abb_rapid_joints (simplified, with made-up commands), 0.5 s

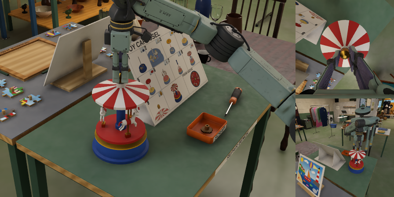R joints 3 115 -74 59 -75 116 -157, 725 287 270, 1 0 -100, -64 77 0, 25. Torso joints 619. Base. Camera -20 1034 835, 55 -65 -52, -74 -67 4
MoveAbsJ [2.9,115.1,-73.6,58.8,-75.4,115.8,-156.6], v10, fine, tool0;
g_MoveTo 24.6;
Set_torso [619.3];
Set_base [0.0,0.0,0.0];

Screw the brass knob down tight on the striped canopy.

MoveAbsJ [3.4,117.0,-76.9,58.5,-72.3,114.2,-109.3], v30, fine, tool0;
g_MoveTo 18.9;
